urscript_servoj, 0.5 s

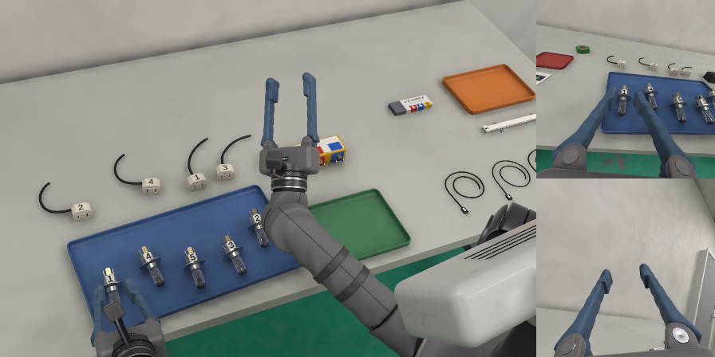R joints -1 8 8 112 60 56 41, 496 -506 281, 45 -72 53, -87 -21 45, 55. L joints 36 24 -69 104 5 -44 64, 578 -91 73, 73 -60 -32, -64 -77 0, 31. Camera 114 359 1056, 29 -61 -74, -86 -50 8
servoj([-0.0140, 0.1410, 0.1375, 1.9517, 1.0420, 0.9836, 0.7185]) # right
rq_move(141) # right
servoj([0.6345, 0.4127, -1.2002, 1.8209, 0.0816, -0.7639, 1.1105]) # left
rq_move(191) # left

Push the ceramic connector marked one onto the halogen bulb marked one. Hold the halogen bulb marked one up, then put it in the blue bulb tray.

servoj([-0.2674, 0.5763, 0.1659, 1.9887, 0.9534, 0.6277, 0.6118]) # right
rq_move(160) # right
servoj([0.6288, 0.4010, -1.1948, 1.7969, 0.0535, -0.7379, 1.1106]) # left
